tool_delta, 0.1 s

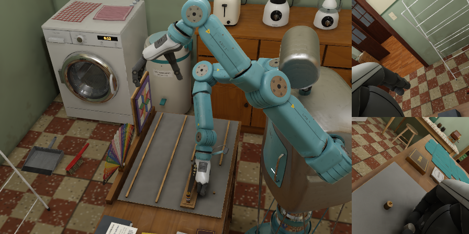R 63 1219 1004, -2 100 -7, -24 -7 -97, 2, tips 18 33 106, 18 58 107, 7 43 72. L -72 589 892, 0 100 0, 99 0 12, 96, tips 15 12 123, 21 -106 124, 4 -106 125. Base. Camera 1225, -3 63 77, 100 4 0

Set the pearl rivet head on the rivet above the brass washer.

R500500494500500500498t501503499i501496499m500500497 L500500500 B500500500
